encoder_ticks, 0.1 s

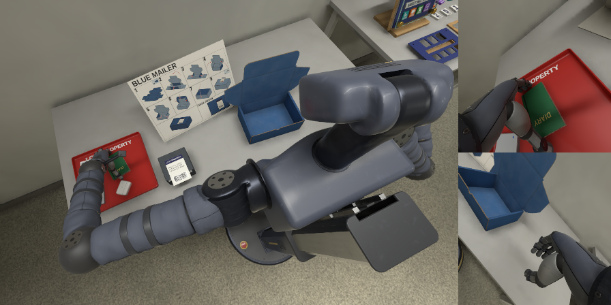R joints -35 37 62 137 80 -92 -18, 278 -421 167, 0 0 -100, 94 34 0, 38, tips 15 20 124, 21 73 125, 4 73 125, -12 74 122, -27 76 109. L joints 48 88 -78 85 80 -25 17, 462 593 25, -3 0 -100, -98 -20 3, 96, tips 16 24 116, 21 -117 118, 4 -118 118, -12 -118 114, -28 -114 95. Torso joints 675. Base. Camera -13 254 880, 35 -15 -92, -41 -91 -1
1655,2469,2758,3606,2957,999,1843,38,15,20,124,21,73,125,4,73,125,-12,74,122,-27,76,109,2593,3049,1158,3019,2956,1762,2241,96,16,24,116,21,-117,118,4,-118,118,-12,-118,114,-28,-114,95,675,0,0,2048

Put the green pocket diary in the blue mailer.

1656,2472,2755,3608,2956,999,1849,38,16,20,124,21,73,125,4,73,125,-12,74,122,-27,76,109,2586,3033,1155,2995,2957,1791,2236,96,17,22,117,21,-117,118,4,-118,118,-13,-118,115,-28,-115,94,675,0,0,2048
